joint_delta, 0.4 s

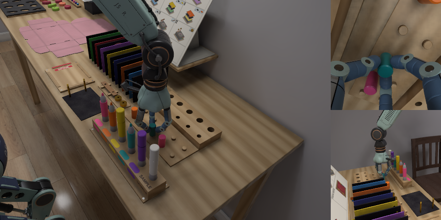R joints 23 33 101 6 38 -30, 442 -198 38, -1 0 -100, 100 5 -1, 16, tips 0 -17 146, 13 8 146, -14 8 146. Torso joints 245. Base. Camera 149 -650 559, 45 62 -64, 83 -55 6

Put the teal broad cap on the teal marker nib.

R514417501495582495485t500508497i490494495m509495495
